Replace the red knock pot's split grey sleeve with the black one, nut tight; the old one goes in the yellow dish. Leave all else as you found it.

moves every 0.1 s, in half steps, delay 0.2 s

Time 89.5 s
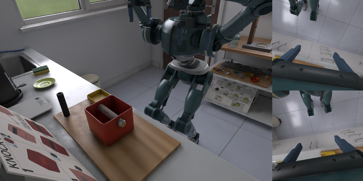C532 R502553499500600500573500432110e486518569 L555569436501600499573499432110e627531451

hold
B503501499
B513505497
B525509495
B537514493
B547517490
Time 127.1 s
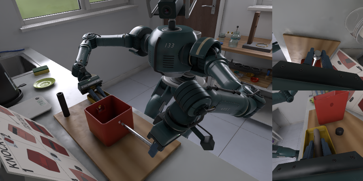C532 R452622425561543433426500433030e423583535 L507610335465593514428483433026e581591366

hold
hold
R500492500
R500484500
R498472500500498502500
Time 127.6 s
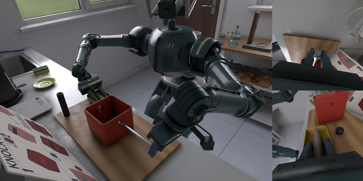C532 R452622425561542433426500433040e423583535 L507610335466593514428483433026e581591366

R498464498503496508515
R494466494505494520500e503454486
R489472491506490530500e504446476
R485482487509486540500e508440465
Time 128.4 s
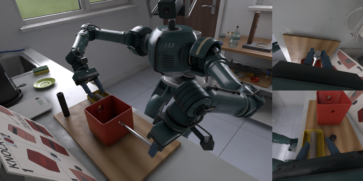C532 R448613422549567444439482423055e425568528 L507610335466593514428483433026e581591366

R475494482511482553500
R475494482511482553500
R475492484511482553500e537442454
R473490484511484553500
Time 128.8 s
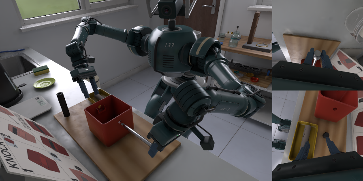C532 R443612418525586457460469414055e429556518 L507610335466593514428483433026e581591366

R473488482511484553500
R473488482511482553500
R473486482511482553500
R473484482509482554500
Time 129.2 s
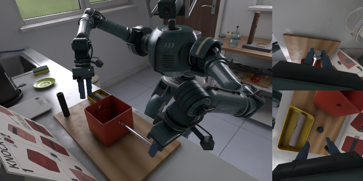C532 R437609414494594466485466407055e437545508 L507610335466593514428483433026e581591366

R473484480509482554500
R473486482511482553500
R473486482511482553500e528492464
R473490482511482553500e512508469
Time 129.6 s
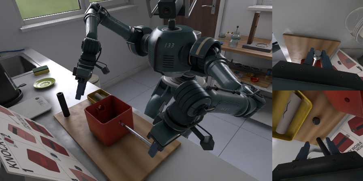C532 R431606410462588470511472404055e446538499 L507610335466593514428483433026e581591366

R473496484511482551500e512510469
R475500488509484548500e508514473
R479502491509486542500e497520480
R484504495506490530500e489522487
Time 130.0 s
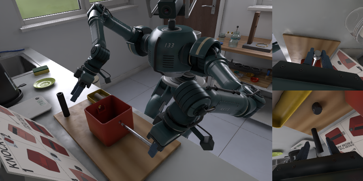C532 R426604407438573471529487405055e450538492 L507610335466593514428483433026e581591366

R490502497503494520500e491516491
hold
hold
hold
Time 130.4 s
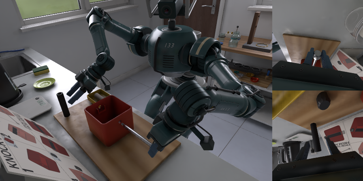C532 R422605406424558469538500407055e449542489 L507610335466593514428483433026e581591366

R494504500
R486510501
R474516502
R470520498e480524503
R470520494e472536502
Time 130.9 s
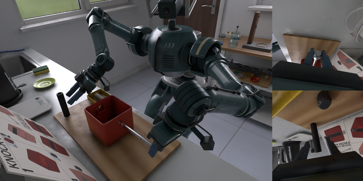C532 R421605406424558469538500407055e449542489 L507610335465593514428483433026e581591366

R471520492500500500461
R480514493
R488510495
hold
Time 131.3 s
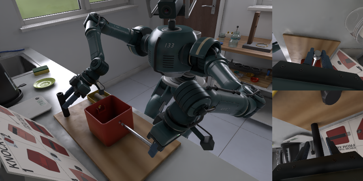C532 R415609405425558469538500407055e444548489 L507610335465593514428483433026e581591366

hold
hold
hold
hold
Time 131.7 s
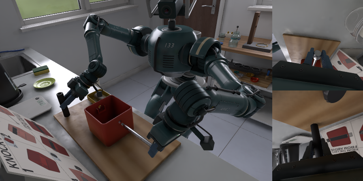C532 R413611404424558469538500407025e444549489 L507610335466593514428483433026e581591366

hold
R500494500
R500486500
R500474500
R500464502
R500456502
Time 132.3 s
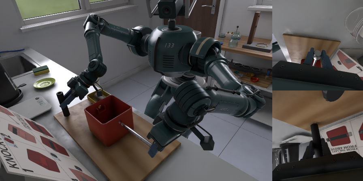C532 R413610404425558469538500408025e444549489 L507610335466593514428483433026e581591366

R502452500500502496500
R510456495497508488500
R516464495495514478500
R524476492494518468500
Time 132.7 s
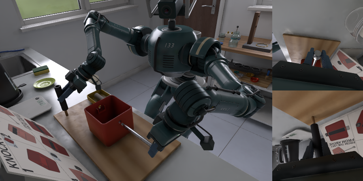C532 R413601404425559469537499407025e445545491 L507610335466593514428483433026e581591366

R527484490491522460500
R531488488489526455500
R533486488489528453500
R535486488491528452500
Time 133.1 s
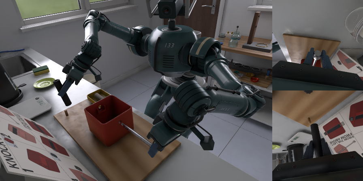C532 R417596403436573475524488404025e446545490 L507610335466593514428483433026e581591366

R535486488491528452500
R535486488489528453500
R537484486489528453500
R537482486489528453500
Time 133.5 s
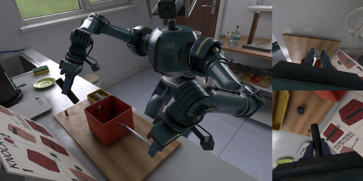C532 R424593400457588480500478403025e447548485 L507610335466593514428483433026e581591366

R539484483489528453500
R547490479489528453500
R556496474491526452500
R568502468489526453500
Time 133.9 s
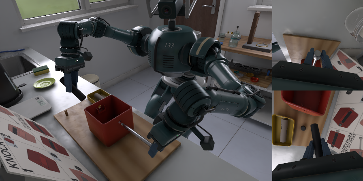C532 R433589397489597477468475409025e448552482 L507610335466593514428483433026e581591366

R580510461489528455500
R585514457489528455500
R587516454489526455500
R578518459491522460500
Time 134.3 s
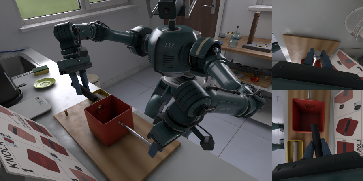C532 R445589391514594470445482418025e448556479 L507610335466593514428483433026e581591366

R568518466494516470500e499518492
R549514475495510482500
R529510484497504490500
R512506493
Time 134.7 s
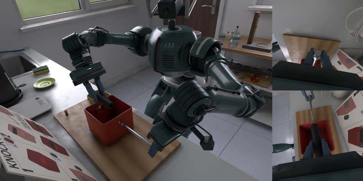C532 R464594381536584459428498431025e447562476 L507610335466593514428483433026e581591366

hold
hold
hold
R498506502500502500500
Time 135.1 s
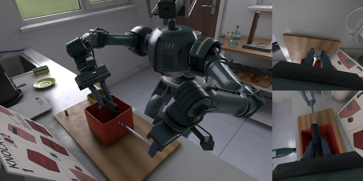C532 R468595378539582458426500432025e447563475 L507610335466593514428483433026e581591366

R498514502
R498526500
R500534500
R500536500
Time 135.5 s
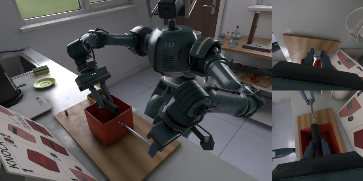C532 R467596379539582457426500433025e447564476 L507610335465593514428483433026e581591366

R500532500
R500528500
R500522500
R500514500
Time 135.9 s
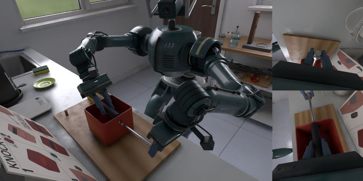C532 R467605379539582457426500433025e445567476 L507610335466593514428483433026e581591366

R500510502
R500506502
hold
hold
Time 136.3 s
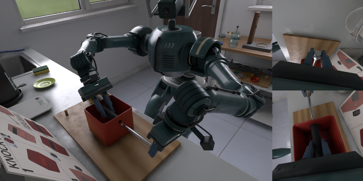C532 R467608379539582457426500433025e444569477 L507610335465593514428483433026e581591366

R500500500500500500510
hold
hold
hold
R500498500500500500520
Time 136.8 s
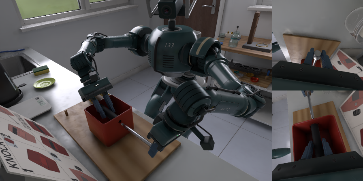C532 R467608379539582457426500433035e444569477 L507610335466593514428483433026e581591366

R500490502
R498480504
R492464506
R489448511500498502500 L500496502502500502500
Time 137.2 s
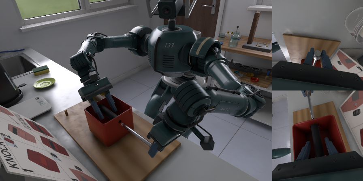C532 R467608379539582457426500433048e444569477 L507610335466593514428483433026e581591366

R485444517500492506500 L498496502
R479452523503486508500 L498496502
R472470530505476514500 L496498504
R466488534505466520500 L494498506
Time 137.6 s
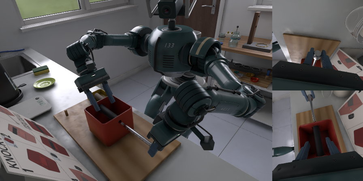C532 R465598381538583458428499431055e445564478 L507609335465593514428483433026e581591366

R462500538508460526500 L493498508
R460508541508456528500 L491498511
R459510543508454528500 L491498511
R458512541508456528500 L491498511
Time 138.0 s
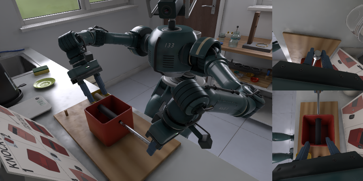C532 R458594388535589470446493416055e446561477 L506609337465593514428483433026e581591366

R458520539510456527500 L491498511502500502500
R462530534510454527500 L491498511
R470548530508454528500 L491498509
R474562526508456526500 L491498509
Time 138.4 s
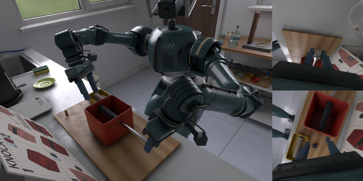C532 R451596396525595484473491404055e447560477 L504609339465593514428483433026e580592366

R477564519508460524500 L491498509
R483560513507466522500e496508500 L493498508
R491542509505476516500 L496498506
R494526506503486510500
